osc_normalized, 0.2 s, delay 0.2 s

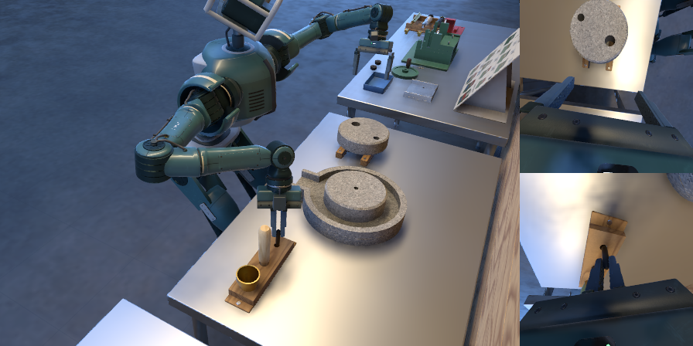R 376 -389 76, 17 -30 -94, 88 48 0, 11. L 369 362 217, 7 -31 -95, -99 11 -11, 110. Base. Camera 712 -1120 887, -37 70 -61, 88 48 1

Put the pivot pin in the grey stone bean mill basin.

[0.111, 0.211, 0.173, 0.000, 0.000, 0.000, 1.00, 0.003, 0.001, 0.002, 0.000, 0.000, 0.000, -1.00, 0.000, 0.000, 0.000]
